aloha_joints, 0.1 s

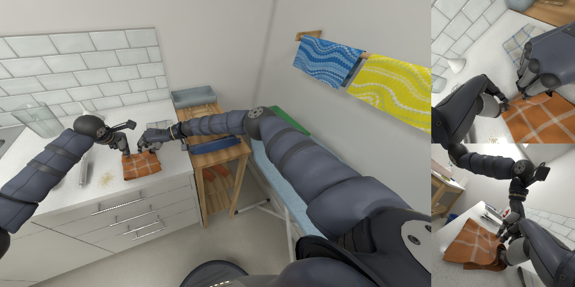R joints 83 9 -119 52 26 43 62, 626 111 948, 8 64 -76, 8 76 65, 5, tips 15 32 124, 15 60 125, 6 44 74, -10 40 66, -21 39 60. L joints 62 32 -57 83 45 -80 40, 647 181 943, -14 0 -99, -99 1 14, 0, tips 13 -37 125, 17 -52 126, 6 -45 63, -10 -43 56, -22 -42 51. Torso joints 719. Base. Head -20 46. Camera 126 -27 1432, 66 -24 -72, -34 -94 0
[1.079, 0.557, -0.999, 1.449, 0.794, -1.396, 0.701, 0.00, 0.013, -0.037, 0.125, 0.017, -0.052, 0.126, 0.006, -0.045, 0.063, -0.010, -0.043, 0.056, -0.022, -0.042, 0.051, 1.450, 0.160, -2.079, 0.900, 0.455, 0.745, 1.088, 0.05, 0.015, 0.032, 0.124, 0.015, 0.060, 0.125, 0.006, 0.044, 0.074, -0.010, 0.040, 0.066, -0.021, 0.039, 0.060, 0.719, 0.000, 0.000, 0.000, -0.350, 0.797]

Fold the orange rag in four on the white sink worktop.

[1.080, 0.557, -0.999, 1.448, 0.794, -1.396, 0.700, 0.00, 0.018, -0.064, 0.115, 0.021, -0.027, 0.115, 0.006, -0.045, 0.063, -0.011, -0.043, 0.056, -0.022, -0.042, 0.051, 1.446, 0.167, -2.078, 0.905, 0.453, 0.745, 1.083, 0.00, 0.015, 0.035, 0.124, 0.016, 0.056, 0.125, 0.006, 0.043, 0.074, -0.010, 0.040, 0.066, -0.021, 0.039, 0.059, 0.719, 0.000, 0.000, 0.000, -0.350, 0.797]
